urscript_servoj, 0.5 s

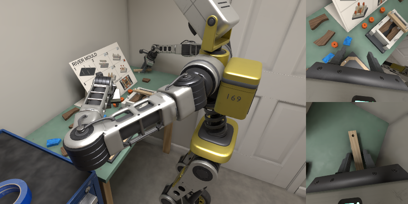R joints 68 44 -72 31 -85 50 -62, 635 -486 22, 51 8 -86, 58 -77 27, 37. L joints 72 66 -79 126 -105 54 10, 427 156 135, 38 -45 -81, -77 -64 0, 65. Torso joints 454. Base. Camera -71 671 614, 39 -74 -55, -88 -48 2
servoj([1.1795, 0.7650, -1.2546, 0.5414, -1.4778, 0.8658, -1.0899]) # right
rq_move(170) # right
servoj([1.2558, 1.1556, -1.3786, 2.1926, -1.8359, 0.9423, 0.1809]) # left
rq_move(105) # left
set_torso([0.454])
set_base([0.000, 0.000, 0.0000])

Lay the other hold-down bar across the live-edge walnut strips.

servoj([1.1962, 0.8239, -1.2759, 0.6568, -1.5080, 0.8779, -1.0066]) # right
rq_move(255) # right
servoj([1.2560, 1.1574, -1.3781, 2.1950, -1.8359, 0.9425, 0.1817]) # left
set_base([0.000, 0.000, -0.0002])
